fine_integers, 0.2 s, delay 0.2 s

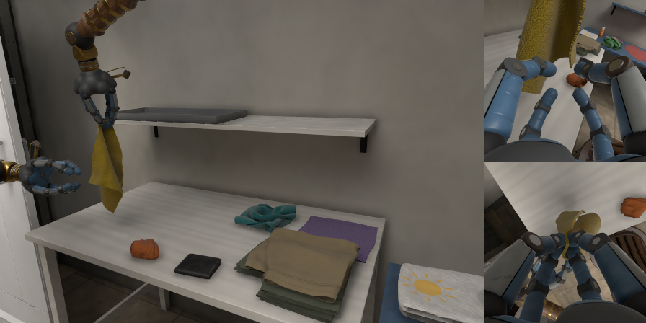R 618 113 410, 24 7 -97, -93 -25 -25, 2, tips 0 -11 179, 12 2 180, 2 11 183, -12 -5 181. L 521 208 219, 36 -93 -11, -43 -27 86, 44, tips 0 32 179, 32 0 179, 0 -32 179, -32 0 178. Base. Camera -153 -836 545, 85 46 -25, 47 -88 -3
61810,11296,40968,-23284,17774,-2163,181,0,-1057,17944,1236,243,17996,155,1084,18330,-1242,-468,18123,52051,20804,21930,17177,-1282,6652,4394,0,3187,17896,3167,-1,17891,10,-3166,17919,-3165,3,17844,0,0,0

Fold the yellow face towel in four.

62115,11917,40972,-24058,16692,-2039,0,0,656,16913,-1338,-34,16302,16,-2010,16426,1534,-30,16263,53189,18100,22293,16787,-676,6088,4375,0,3213,17828,3148,-1,17846,10,-3152,17922,-3202,2,17859,-17,10,1
